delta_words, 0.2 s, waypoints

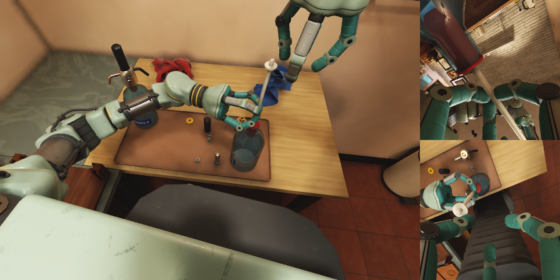R 149 214 291, 0 100 0, 50 0 -86, 47, tips 0 -32 146, 27 16 146, -28 16 146. L 125 384 323, 91 -3 -40, 41 1 91, 3, tips 0 14 132, 5 -4 132, -7 -5 132. Base. Head 14 57. Camera 1475, 0 84 54, 100 0 0

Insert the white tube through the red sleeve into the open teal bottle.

R left 28 down 2 away 35 tipaway 0 close 1t500501500i501500500m501500500 L left 1 close 3t501489492i492508493m509508493 B500500500 E500499
